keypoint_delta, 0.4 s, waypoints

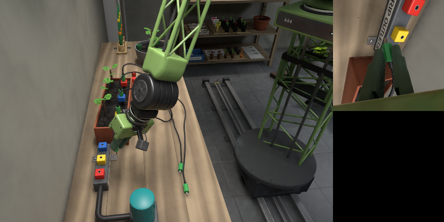R -152 555 542, -52 85 6, -68 -37 -64, 13. Base. Camera 646, 0 61 79, 100 0 0

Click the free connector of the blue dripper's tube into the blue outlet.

R487506505461467531483481541 B500500500
